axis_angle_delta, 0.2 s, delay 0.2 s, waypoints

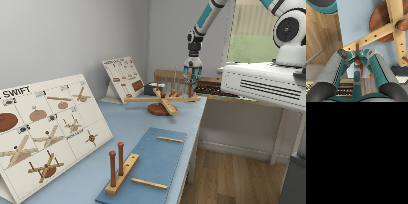R 625 -150 177, -1 0 -100, 95 -31 -1, 13, tips 0 -14 147, 14 -5 147, 9 13 147, -8 11 147, -12 -4 147. Camera -209 736 428, 77 -56 -31, -58 -81 4

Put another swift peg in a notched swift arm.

position: 0.0 0.0 0.6; rotation: 0.01 -1.00 0.01 0.4; gripper: 3.5; thumb: 0.0 -1.2 0.0; index: 1.1 -0.3 0.0; middle: 0.8 1.0 0.0; ring: -0.7 1.0 0.0; little: -1.3 -0.4 0.0
